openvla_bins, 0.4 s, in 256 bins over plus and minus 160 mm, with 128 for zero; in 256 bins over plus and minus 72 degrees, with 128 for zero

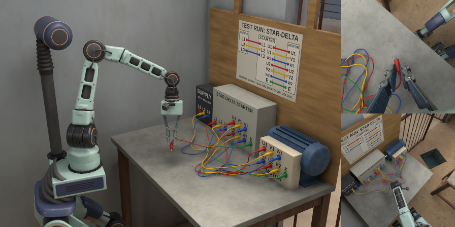R 5 124 1851, 0 99 15, -100 -1 7, 12. Base. Camera 949, -1 -92 -38

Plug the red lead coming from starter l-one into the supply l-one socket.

136 95 187 129 85 110 1 128 128 128
